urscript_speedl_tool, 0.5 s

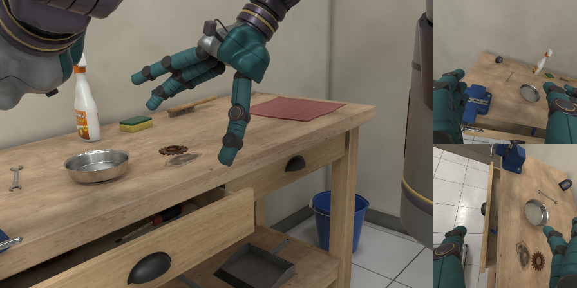R -68 215 835, -60 77 -21, -66 -34 67, 202, tips 0 -120 232, 37 164 207, 0 117 235, -37 158 212. L -326 79 594, -62 37 69, 64 -27 72, 202, tips 0 120 232, 37 -117 234, 0 -117 234, -37 -117 234. Camera 350, -2 30 95, 100 5 0

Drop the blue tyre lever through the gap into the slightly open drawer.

halt
